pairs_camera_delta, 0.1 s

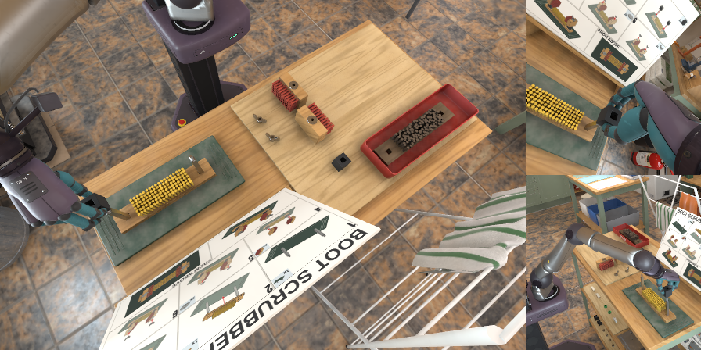R -331 58 489, 1 31 95, 58 77 -26, 27, tips 15 25 124, 23 67 126, 7 67 125, -10 42 56, -22 41 51. Base. Camera 660, 1 -32 -95

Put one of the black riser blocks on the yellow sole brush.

position x=-4 y=+5 z=+6 rotation rx=-0.1 ry=+0.0 rz=+0.0 grip=-15 thumb thumb_x=+2 thumb_y=+21 thumb_z=-6 index index_x=-1 index_y=-12 index_z=-3 middle middle_x=-1 middle_y=-11 middle_z=-4 ring ring_x=+0 ring_y=+0 ring_z=+0 little little_x=+1 little_y=-1 little_z=+1 | base forward=+0 left=+0 turn_left=+0.0
